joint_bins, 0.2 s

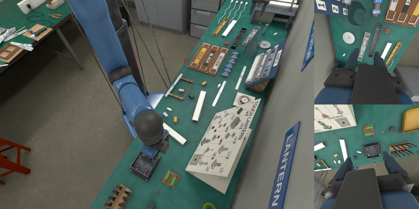R joints 33 7 107 0 -114 -33, 405 -424 254, 0 0 -100, 0 -100 0, 94. L joints 43 35 59 0 -95 -134, 485 598 230, 0 -1 -100, -100 2 0, 48. Torso joints 792. Base. Camera 582 -574 908, -37 42 -83, 85 51 -12

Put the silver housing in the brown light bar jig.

128 128 128 128 128 128 255 136 146 95 128 143 106 130 128 128 128 128
